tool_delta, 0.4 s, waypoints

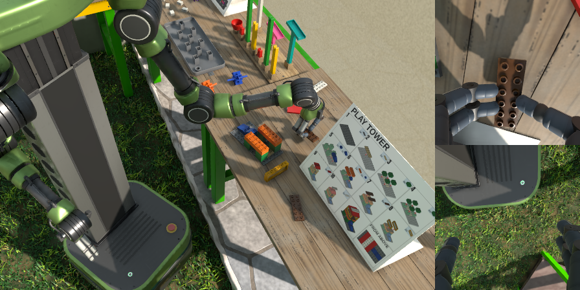R -485 1328 605, 0 100 0, 80 0 -60, 126, tips 0 -75 146, 12 74 147, -12 74 147. L 330 1146 960, -1 99 -10, 80 7 60, 19, tips 0 19 129, 12 -19 131, -12 -17 130. Base. Camera 1942, 0 79 62, 100 0 0

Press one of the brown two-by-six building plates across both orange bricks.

R500500500i500500500m500500500 L492520464521473432485t500481487i500517491m500514493 B500500500
